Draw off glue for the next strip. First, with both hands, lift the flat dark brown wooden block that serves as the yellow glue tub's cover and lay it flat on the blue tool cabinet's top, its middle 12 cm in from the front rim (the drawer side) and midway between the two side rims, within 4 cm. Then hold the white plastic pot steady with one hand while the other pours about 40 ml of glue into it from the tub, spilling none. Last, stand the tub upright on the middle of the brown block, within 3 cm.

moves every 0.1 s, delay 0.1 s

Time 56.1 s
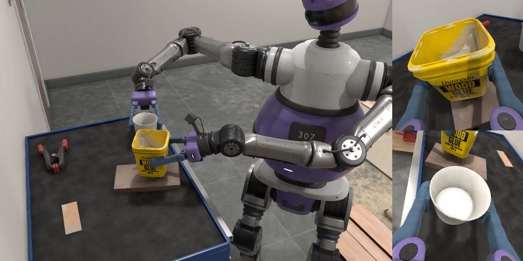C534 R455663503512544411401499487076e495632617 L469657454403524507507500600085e602653451

R487522527 L500515500e501503500
R492523516 L500508500e501502500
R497519506 L500502500
R500510501
hold
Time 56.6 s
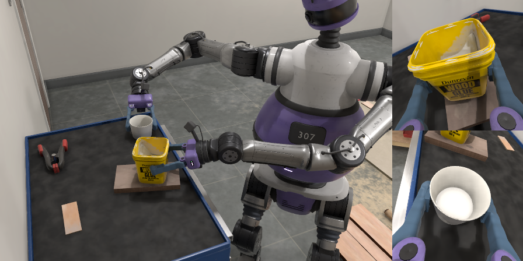C534 R451673510512544411401499486076e498636618 L469661454403524507507500600085e602654451

hold
hold
hold
hold
hold
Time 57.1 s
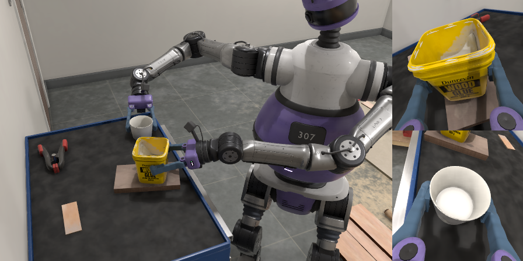C534 R451673510512545411401499486076e498636618 L469661454403524507507500600085e602654451

R500500500500500500524 L500500500500500500515
hold
hold
hold
R499498504 L505500499
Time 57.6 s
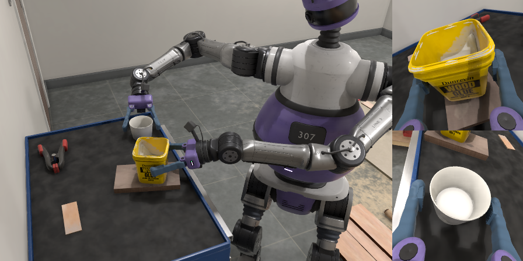C534 R451673510512545411401499486100e498636618 L469661454403524507507500600100e602654451

R498493513 L516499499
R497488522 L526494499
R497482528501500501500e516499509 L533487498
R496477530504500501500 L533480498500500498500
R496473529506500500500 L530473498500500494500
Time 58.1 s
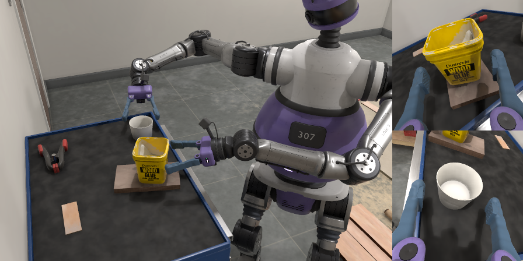C534 R450665523511547412401498487100e505634622 L483656453403525506506500600100e614660443

R496471526508500500500 L526468498500500490500
R496468523510500500500 L523466498499500488500
R497473517509500500500 L518472499499501490500
R499487508505500500500 L509485500500501495500
hold
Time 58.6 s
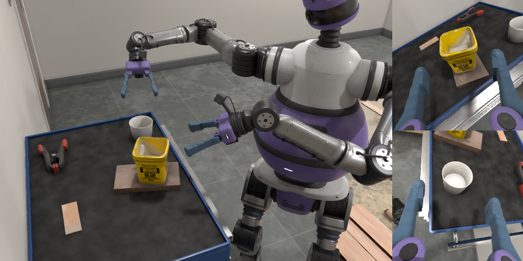C534 R449652533511559420401500487100e507623624 L494642452409540506507500600100e617650435

hold
R500500499
hold
hold
L500500500
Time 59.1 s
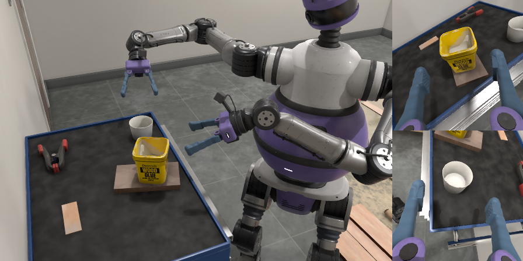C534 R448652533511559420401500487100e507624624 L493642452409540506507500600100e617650435

hold
hold
hold
hold
hold
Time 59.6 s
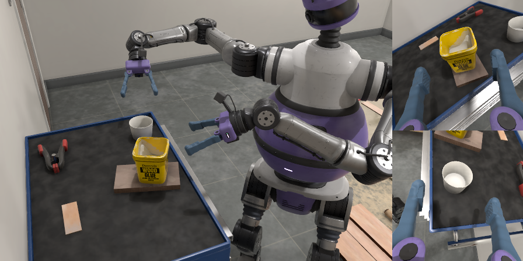C534 R448652533511559420401500487100e507624624 L493642452409540506507500600100e617650435

hold
hold
hold
hold
hold
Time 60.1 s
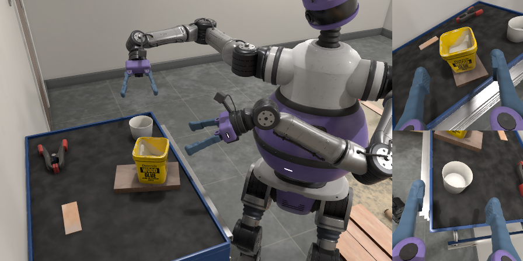C534 R448652533511559420401500487100e507624624 L493642452409540506507500600100e617650435

done
